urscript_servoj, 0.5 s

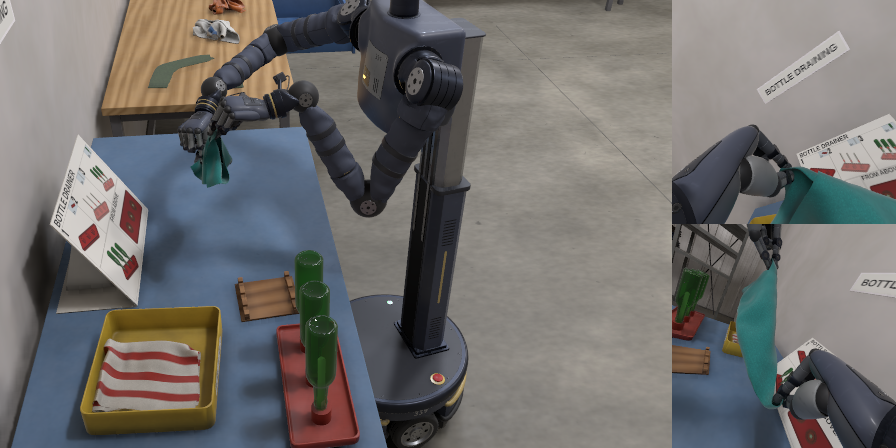R joints 51 53 -68 98 103 -23 -30, 562 -118 223, 16 46 -87, 60 65 46, 0, tips 5 46 122, 19 40 122, 6 45 62, -10 43 56, -22 42 51. L joints 20 -5 -22 132 163 77 -161, 548 76 404, 64 -14 -76, -77 -5 -64, 0, tips 14 -40 125, 16 -53 126, 6 -45 63, -10 -43 56, -22 -42 51. Torso joints 820. Base. Camera 781 1496 1163, -29 -76 -58, -94 34 2
servoj([0.8865, 0.9244, -1.1937, 1.7117, 1.8018, -0.3961, -0.5302]) # right
rq_move(255) # right
set_thumb([0.005, 0.046, 0.122]) # right
set_index([0.019, 0.040, 0.122]) # right
set_middle([0.006, 0.045, 0.062]) # right
set_ring([-0.010, 0.043, 0.056]) # right
set_little([-0.022, 0.042, 0.051]) # right
servoj([0.3453, -0.0938, -0.3853, 2.2995, 2.8430, 1.3365, -2.8158]) # left
rq_move(255) # left
set_thumb([0.014, -0.040, 0.125]) # left
set_index([0.016, -0.053, 0.126]) # left
set_middle([0.006, -0.045, 0.063]) # left
set_ring([-0.010, -0.043, 0.056]) # left
set_little([-0.022, -0.042, 0.051]) # left
set_torso([0.820])
set_base([0.000, 0.000, 0.0000])

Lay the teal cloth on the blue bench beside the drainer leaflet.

servoj([0.8085, 0.8372, -1.1386, 1.6364, 1.8842, -0.4205, -0.7149]) # right
set_thumb([0.012, 0.031, 0.124]) # right
set_index([0.017, 0.061, 0.126]) # right
set_middle([0.006, 0.043, 0.070]) # right
set_ring([-0.010, 0.041, 0.062]) # right
set_little([-0.021, 0.040, 0.057]) # right
servoj([0.3446, -0.0939, -0.3863, 2.3004, 2.8422, 1.3360, -2.8158]) # left
set_thumb([0.018, -0.068, 0.112]) # left
set_index([0.022, -0.025, 0.112]) # left
set_middle([0.006, -0.044, 0.063]) # left
set_little([-0.021, -0.041, 0.051]) # left
